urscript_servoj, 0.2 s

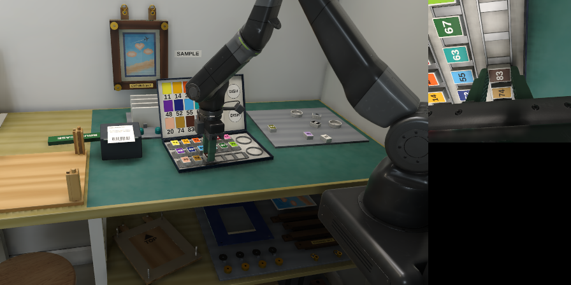R joints -45 55 83 0 42 129, 481 330 830, 0 0 -100, -99 -11 0, 33. Torso joints 487. Base. Camera -512 598 1382, 86 -25 -45, -25 -97 5
servoj([-0.7863, 0.9613, 1.4429, 0.0013, 0.7370, 2.2470])
rq_move(179)
set_torso([0.487])
set_base([0.000, 0.000, 0.0000])

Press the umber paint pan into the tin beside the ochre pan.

servoj([-0.7863, 0.9790, 1.4418, 0.0013, 0.7203, 2.2466])
rq_move(201)
set_base([0.000, 0.000, 0.0001])
